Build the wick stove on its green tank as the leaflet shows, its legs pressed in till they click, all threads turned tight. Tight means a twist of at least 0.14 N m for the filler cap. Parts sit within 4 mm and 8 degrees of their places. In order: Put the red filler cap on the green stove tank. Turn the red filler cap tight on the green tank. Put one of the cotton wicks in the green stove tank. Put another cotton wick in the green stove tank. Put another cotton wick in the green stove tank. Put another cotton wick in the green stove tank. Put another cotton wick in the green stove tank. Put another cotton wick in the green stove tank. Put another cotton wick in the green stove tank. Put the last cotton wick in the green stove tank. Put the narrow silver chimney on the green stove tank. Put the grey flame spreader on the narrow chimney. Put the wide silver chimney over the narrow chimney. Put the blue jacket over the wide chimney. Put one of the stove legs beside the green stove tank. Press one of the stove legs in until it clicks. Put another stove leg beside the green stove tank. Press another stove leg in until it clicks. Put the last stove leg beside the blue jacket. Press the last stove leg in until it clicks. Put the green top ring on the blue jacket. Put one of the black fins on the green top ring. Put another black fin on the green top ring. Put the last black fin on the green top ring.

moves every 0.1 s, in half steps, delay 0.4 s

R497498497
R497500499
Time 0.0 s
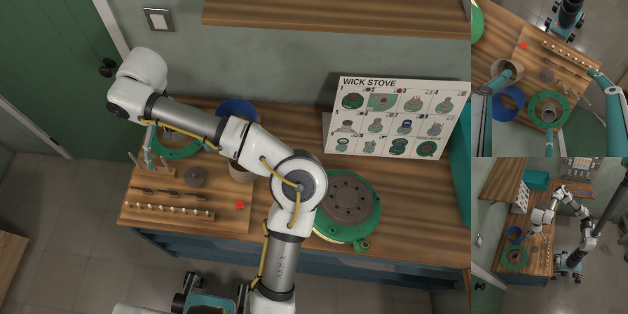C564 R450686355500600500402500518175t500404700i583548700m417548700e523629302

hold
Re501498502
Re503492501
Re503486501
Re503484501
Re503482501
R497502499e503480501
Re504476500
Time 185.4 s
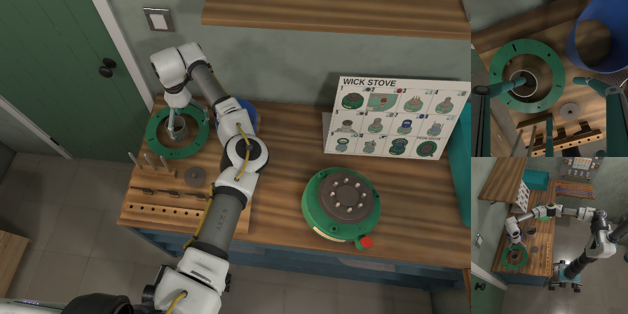C564 R443728399500600499556499417116t500436699i555532699m444532700e489654326

hold
hold
hold
hold
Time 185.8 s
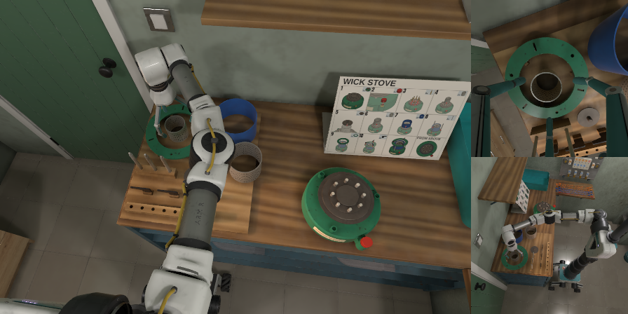C564 R432733405500600499557500418116t500436699i555532699m444532700e477654328

hold
R501512502t500506500i495497500m504498500
R502524505
R502538505t500506500i495497500m504498500
R502542504t500506500i495497500m504498500
R500542500t500505500i495497500m504498500
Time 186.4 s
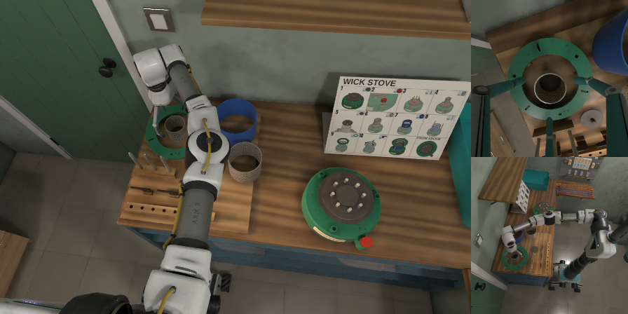C564 R431734406500600500557500418115t500436699i555532699m444532700e477655328

R499538498t500505500i495497500m504497500
R498534496t500505500i495497500m504497500
R498528496t500505500i495497500m504497500
Rt500505500i496497500m504498500
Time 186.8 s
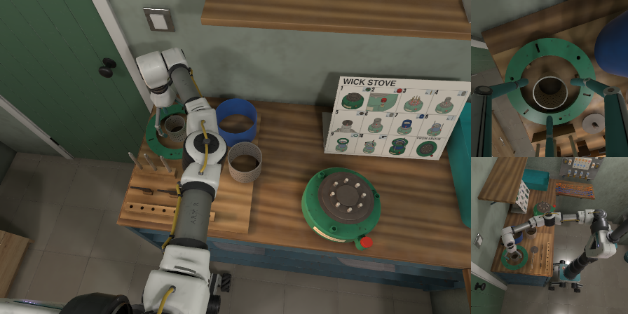C564 R432739407500600500557500418100t500444699i548528699m450529700e474657328

Rt500505500i496497500m504498500
Rt500505500i496498500m504498500
Rt500505500i496498500m504498500
Rt500505500i496498500m504498500
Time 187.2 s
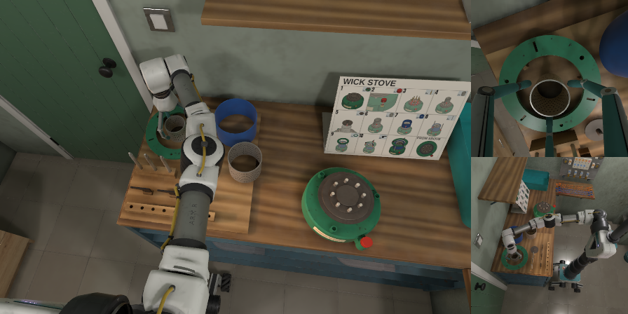C564 R432744407500600500557500418089t500450699i543525699m454526700e473659328

Rt500500501i500500501m504498500
Rt500499500m504497500
Rt500503499i496497499
Rt500509498i490494498m509495498
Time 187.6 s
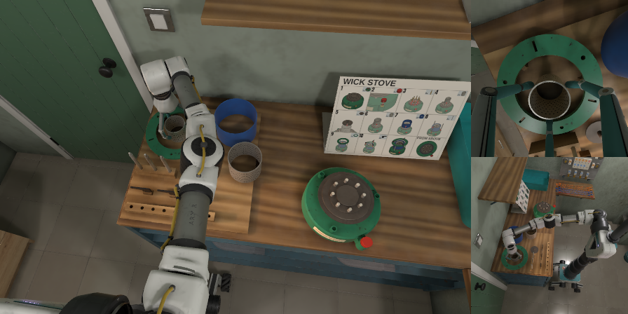C564 R432745407500600500557500418078t500456699i538522699m459524700e473660328

Rt500513498i485491497m514492497
R497498497
Ri485491498
R497494497
R498474496
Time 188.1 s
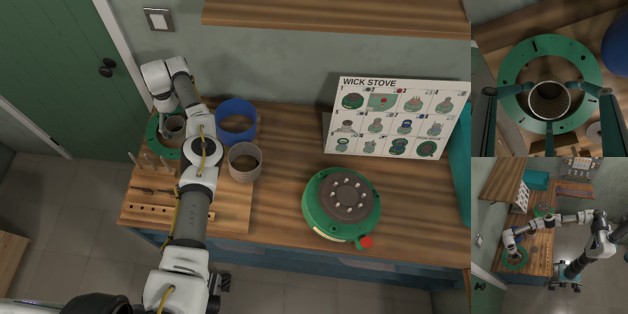C564 R432746407500600500557500418075t500457699i538522699m462522699e473660327

R498450496m514491498
R502430495
R507422490
R528418479
R550420464
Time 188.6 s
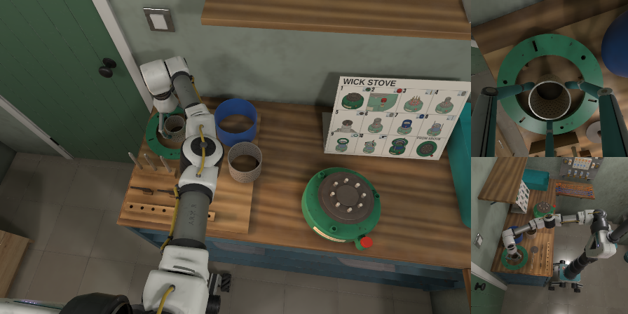C564 R432744407500600500557500418074t500458699i537522699m462522699e474659328

R577420448
R599424432
R614430422
R623438418
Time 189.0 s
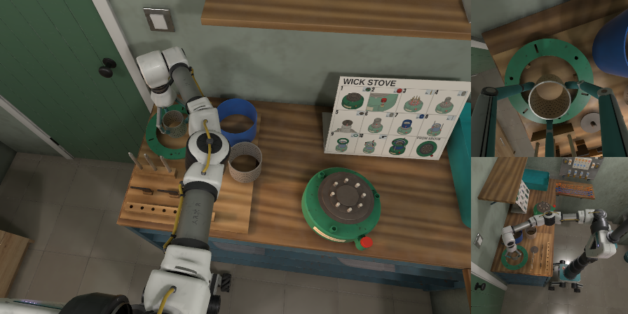C564 R434733405500600500557500418074t500458699i537522699m462522699e482654328

R628444418
R628450418
R630454419
R631458421
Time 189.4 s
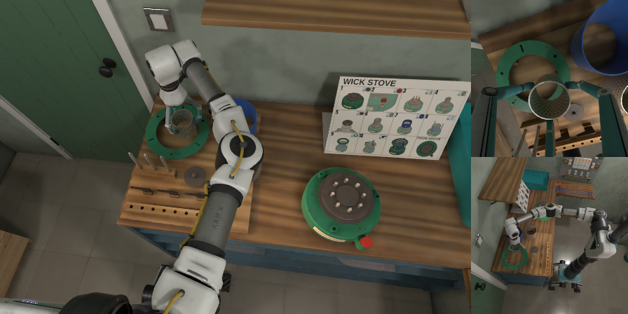C564 R449722396500600501557501418074t500458699i537522699m462522699e504651321

R634460422
R637462423
R637466423
R637468425
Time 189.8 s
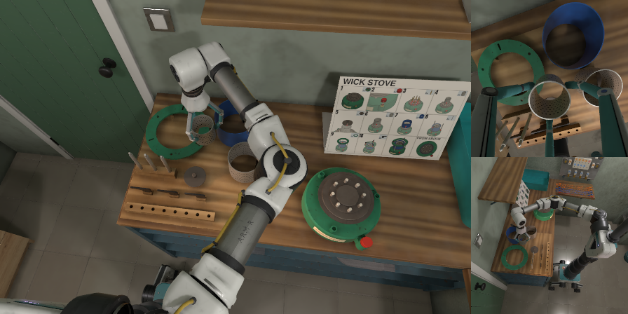C564 R469715384499600501557501418074t500458699i537522699m462522699e524649310

R638470427
R639472429
R642474430
R642478431i485492498
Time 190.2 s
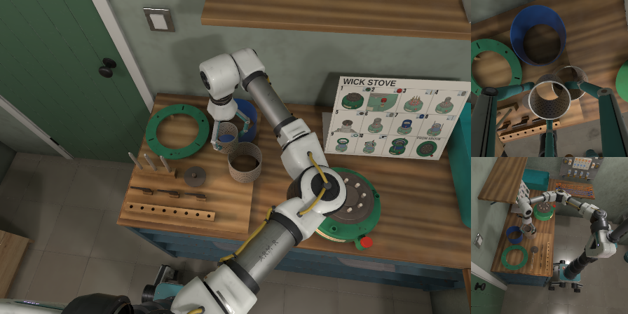C564 R489710372499600501557501418074t500458699i537522699m462522699e539647295

R642480431499500498500
R643482433
R643486433
R644490435
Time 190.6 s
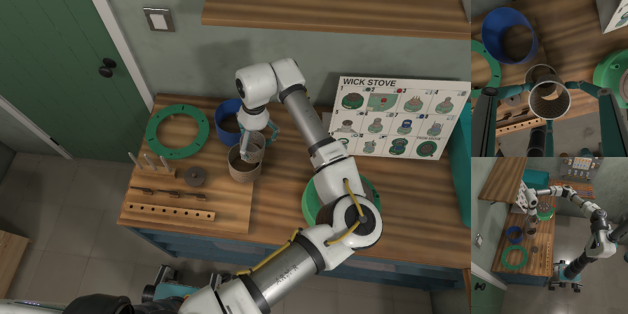C564 R511706361499600500557501418074t500458699i537522699m462522699e550645279

R646494434
R646498434
R646502434
R644506435
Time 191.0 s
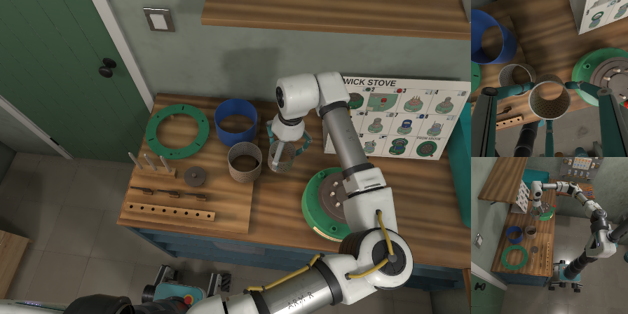C564 R533704351500600500557500418074t500458699i537522700m462522699e557643264

R639512438
R630516439
R610516446
R585514455
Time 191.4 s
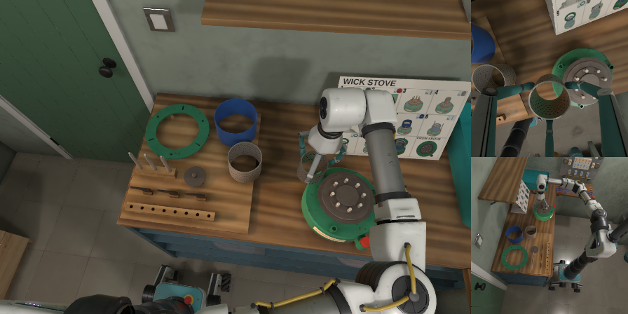C564 R555704341500600500557500418074t500458699i537522700m462522699e560641251

R552514470
R528516483
R510516493
R501512497
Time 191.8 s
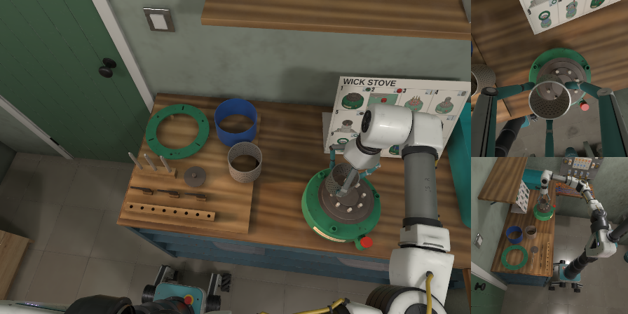C564 R575707332499600500557500418074t500458699i537522700m462522699e561640243

hold
hold
hold
hold
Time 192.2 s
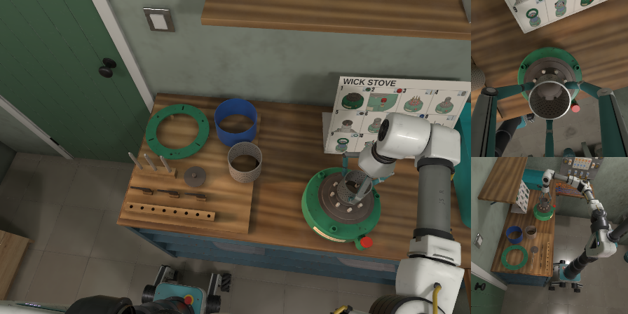C564 R580710330500600500557500418074t500458699i537522700m462522699e562641242

hold
R496506495
R493514494
R493522494
R494526496
R496526495
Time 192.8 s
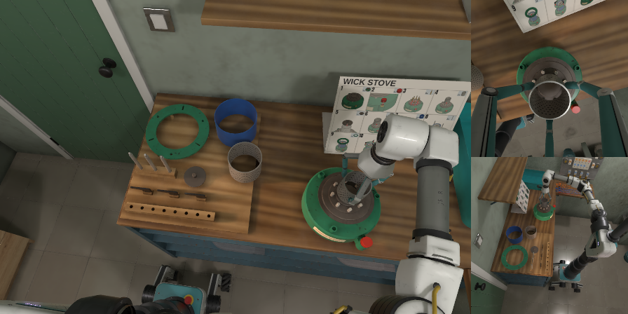C564 R580711330500600500557500418074t500458699i537522700m462522699e562641242

R497524497
R497516497
R497508497
hold
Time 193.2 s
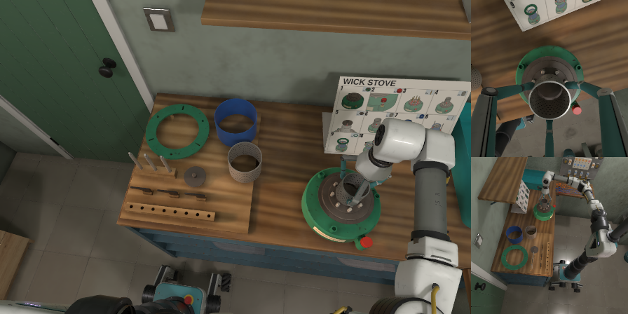C564 R580714329500600500557500418074t500458699i537522700m462522699e562641241

hold
Rt500508499i489493498m511494498
Rt500503500i496498500m504498500
Rt500499500i501500500m499500500
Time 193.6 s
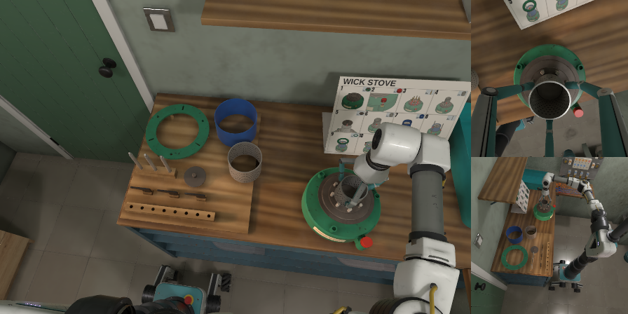C564 R580717329500600500557500418074t500458699i537522700m462522699e562642241

Rt500499500i501501500m499501500
Rt500498500i502501500m498501500
Rt500498500i502501500m498501500
Rt500494500i505503500m496503500
Rt500491500i508504500m493504500
Rm495503500
hold
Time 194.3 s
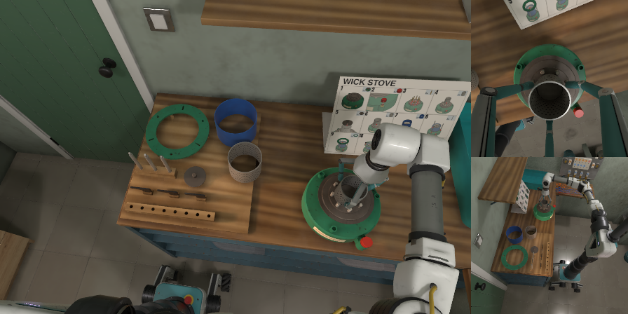C564 R580718329500600500557500418079t500455699i539523700m459523699e562642241

hold
hold
hold
hold
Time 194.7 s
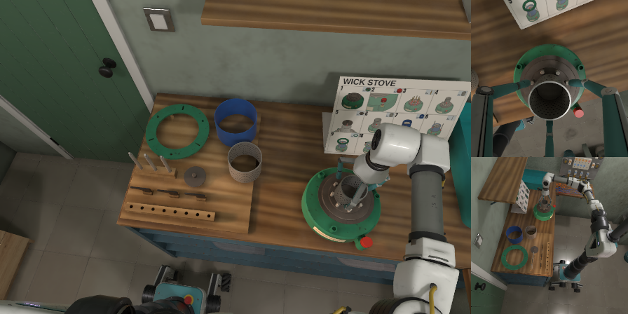C564 R580718329500600500557500418095t500446699i547527700m454527699e562642241

R497494499
R497476499
R497458499
R497444499
R497442497
R497456497
R497472497
hold
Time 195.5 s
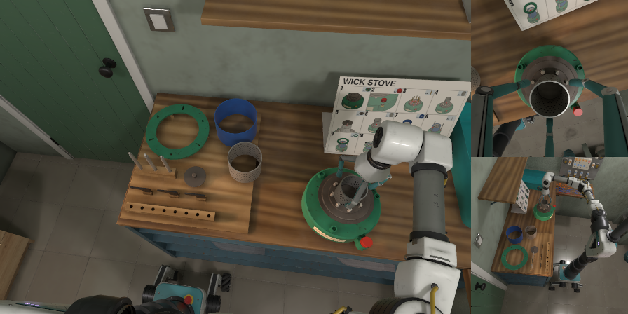C564 R580713329500600500557500418095t500446699i547527700m454527699e562641241

hold
hold
hold
R477484502t500506500i495497500m505497500
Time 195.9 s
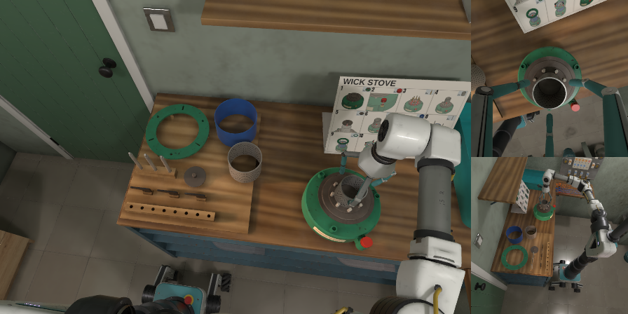C564 R580708329500600500557500418095t500446699i547527700m454527699e562640241

R453470508t500512500i491495500m510494500
R420458516t500512500i490494500m510494500
R393456522t500512500i490494500m510494500
R372464527t500512500i490494500m510494500e498496529
R360476530t500511500i489494500m510494500e496496539
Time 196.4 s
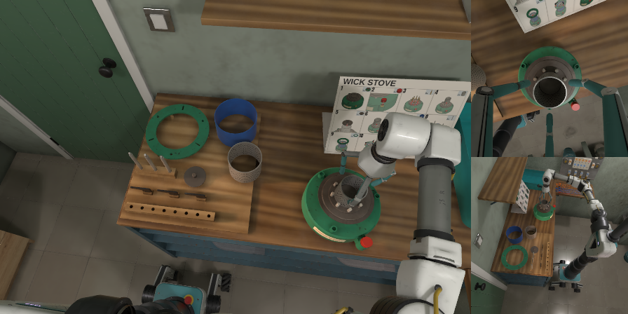C564 R578707330500600500557500418084t500452699i543525700m458524699e562640241

R354492531t500505500i492496499m507496499
R352504532t500521495i473484492m526485492
R351516530t500501500i498499500m502499500
R351524530m496502502
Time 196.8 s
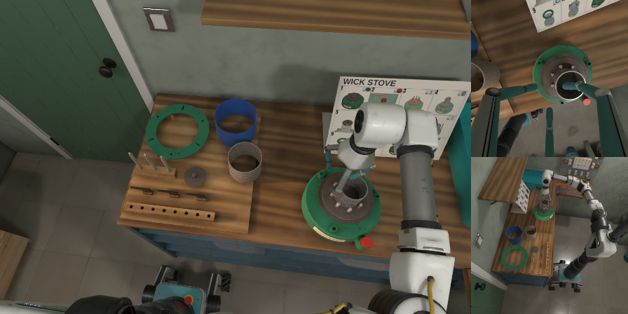C564 R561702334500600500557500418054t500468699i530517700m471517699e561640245

R353530529
R353532529t500497501m495503501
R353534529
R352534527
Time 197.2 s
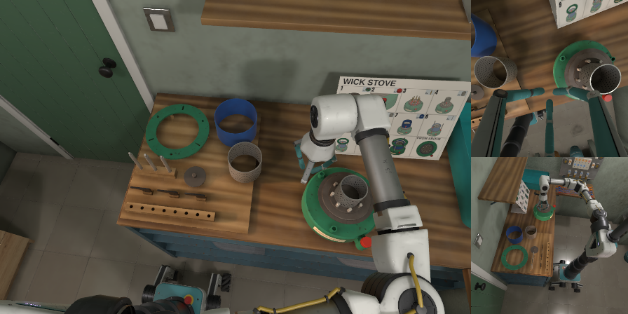C564 R539703339501600500557500418037t500474699i521512699m479512698e560641254

R354536526
R353536524
R355536524e455524586
R352536523e451524586
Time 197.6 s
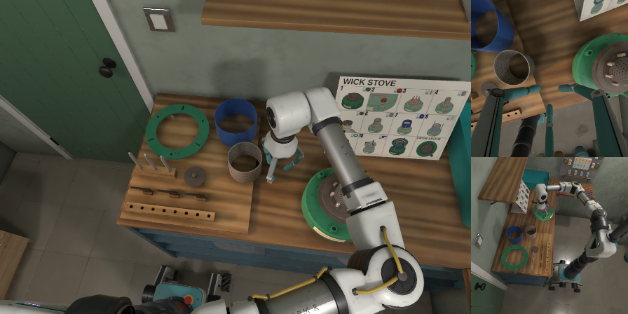C564 R520708344500600500557500418046t500471699i525515700m475515699e558644262

R354540522e445526586
R356544521e439532584
R360552519e434536582
R364562520
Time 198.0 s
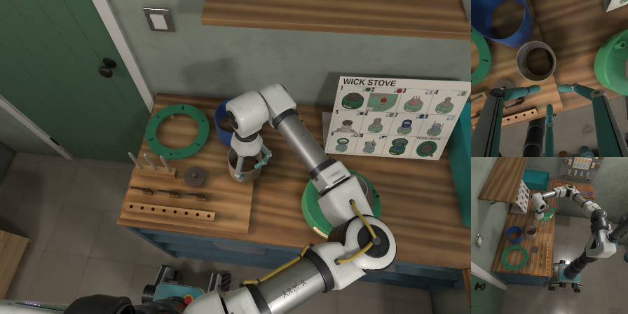C564 R496715349500600500557500418046t500471699i525515700m474515699e550649280

R372576518
R378586517
R393594515
R408596515
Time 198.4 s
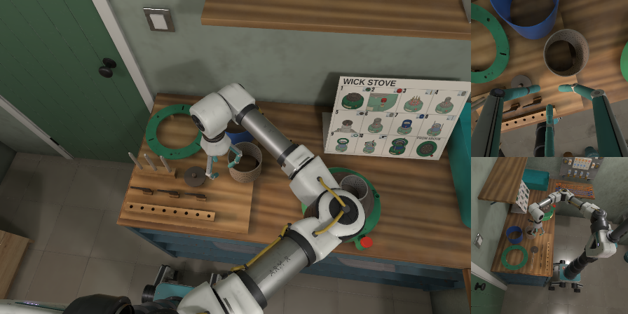C564 R475722353500600500557499418046t500471699i525515700m474515699e540654294

R429586512
R449568508
R469544505
R480526500
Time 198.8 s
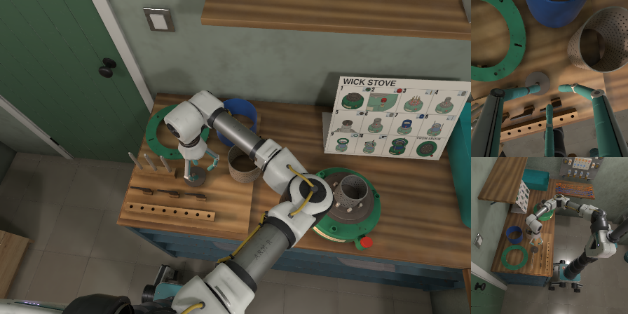C564 R458736356500600499557499418046t500471699i525515700m474515699e528661303

R491512500
hold
hold
hold
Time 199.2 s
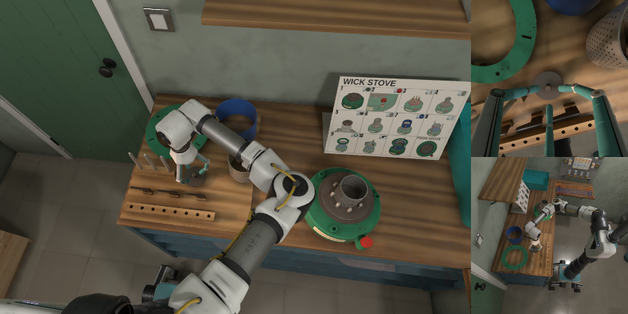C564 R451745357500600500557500418046t500471699i525515700m474515699e523666306

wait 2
R501508502t500503500i498498500m502499500
R505520506t500505500i496497500m504498500
R505528506t500505500
R502530505t500505500i496498500m504498500
R501526502t500505500i496498500m504498500
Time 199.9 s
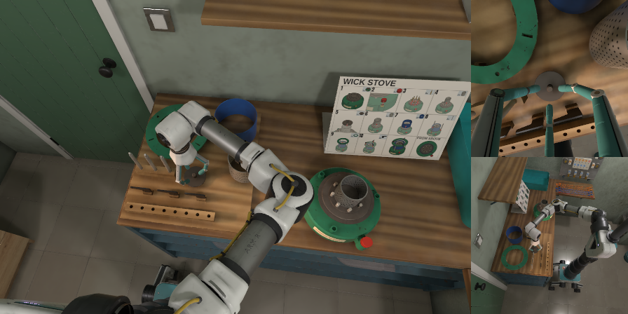C564 R451746357500600500557500418046t500471699i525515700m474515699e523667306

R497524499t500505500i496498500m504498500
Rt500505500i496498500m504498500
R497508499t500505500i496498500m504498500
Rt500505500i496498500m504497500
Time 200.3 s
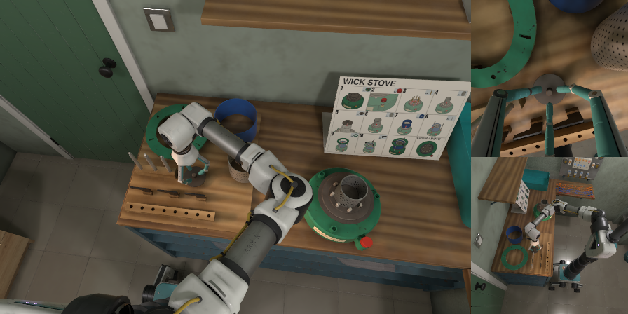C564 R452750359500600500557500418034t500477699i520511699m479512699e522668305

Rt500505500i496498500m504497500
Rt500505500i496498500m504497500
Rt500505500i496498500m504498500
Rt500501500i496497500m504498500
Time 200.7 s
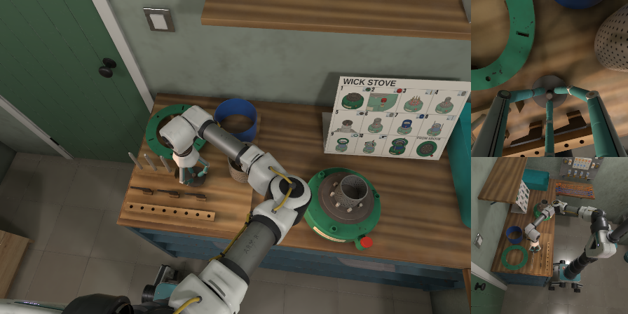C564 R452753359500600500557500418022t500484699i515509699m484510699e522669305

Rt500502499i497498499m502499499
Rt500506497i492495496m507496497
Rt500511496i487493494m512493495
Rt500511496i486492494m514492494
